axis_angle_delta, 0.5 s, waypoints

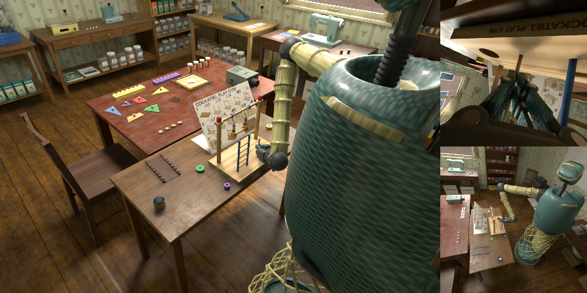R 558 -308 94, 78 -46 -43, 50 86 0, 6. Base. Camera -87 604 977, 56 -55 -62, -70 -72 0

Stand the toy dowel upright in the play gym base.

position: 0.0 0.0 -2.1; rotation: 0.33 0.80 0.51 0.1; gripper: 0.0
base: 0.0 0.0 0.0
